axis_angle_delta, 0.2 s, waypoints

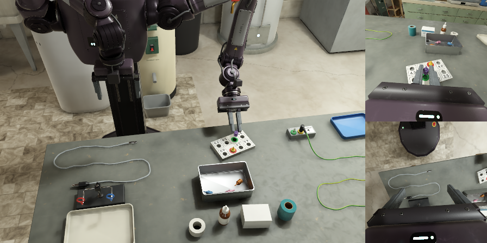R 371 55 246, 0 0 -100, 0 100 0, 110. L 380 452 66, 89 2 -46, 2 -100 0, 14. Camera 1167 202 917, -70 5 -71, 7 100 0

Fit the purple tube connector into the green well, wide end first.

right position: 0.0 0.0 0.0; rotation: 0.59 -0.80 -0.11 0.1
left position: 0.0 -0.1 -1.9; rotation: -0.08 -0.79 -0.61 2.5; gripper: 1.1
